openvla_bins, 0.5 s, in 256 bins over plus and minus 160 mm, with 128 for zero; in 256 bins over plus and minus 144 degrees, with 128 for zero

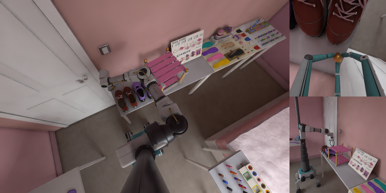R -342 -94 1213, -4 28 96, -96 26 -11, 25, tips 0 -19 198, 16 10 199, -17 9 198. Base. Camera 1168, 0 -36 -93

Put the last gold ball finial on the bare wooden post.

208 118 83 128 128 128 16 128 128 128 129 127 128 128 129 128 128 128 128
